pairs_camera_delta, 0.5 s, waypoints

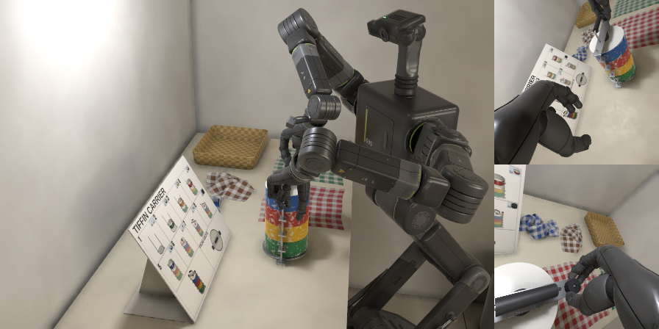R 134 -13 1592, 0 90 44, -60 -35 72, 17, tips 14 30 124, 24 61 126, 6 62 125, -10 43 56, -22 42 51. L 103 103 1221, 0 90 44, 48 39 -79, 45, tips 15 -17 124, 24 -76 126, 6 -77 125, -10 -40 66, -22 -39 60. Base. Camera 954, 0 -90 -44

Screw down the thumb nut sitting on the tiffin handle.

R: position x=-1 y=+0 z=+0 rotation rx=+0.1 ry=+17.2 rz=+8.5 grip=-15 thumb thumb_x=+3 thumb_y=+11 thumb_z=-4 index index_x=-2 index_y=-7 index_z=-2 middle middle_x=+0 middle_y=-6 middle_z=-2 ring ring_x=+0 ring_y=+0 ring_z=+0 little little_x=+1 little_y=-1 little_z=+0 | L: position x=+0 y=+0 z=+0 rotation rx=-0.1 ry=+0.0 rz=+0.0 grip=+1 thumb thumb_x=+0 thumb_y=+1 thumb_z=-1 index index_x=+0 index_y=+0 index_z=+0 middle middle_x=+1 middle_y=+0 middle_z=+0 ring ring_x=+0 ring_y=+0 ring_z=+0 little little_x=+0 little_y=+0 little_z=+0 | base forward=+0 left=+0 turn_left=+0.0
